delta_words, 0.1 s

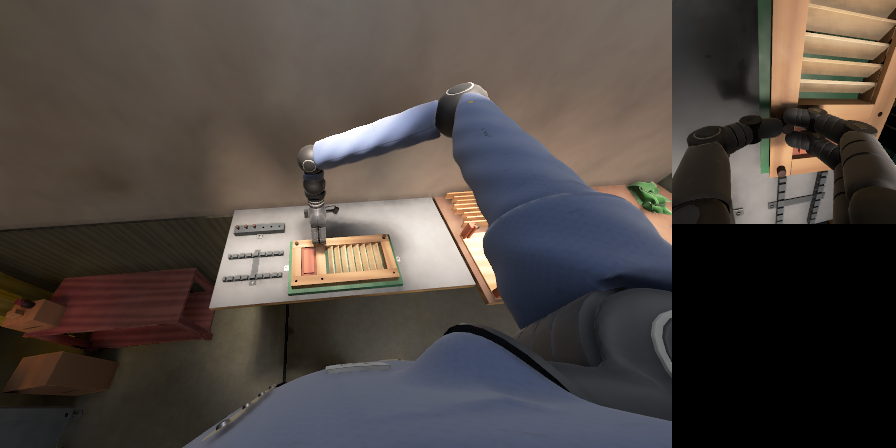R -72 779 553, 2 98 -20, 9 -20 -98, 1, tips 0 -13 159, 15 9 159, -15 13 160. Base. Head -15 50. Camera 847, 0 78 63, 100 0 0

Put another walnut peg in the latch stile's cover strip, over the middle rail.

R down 1 close 1t500503499i500499499m500496498 B500500500
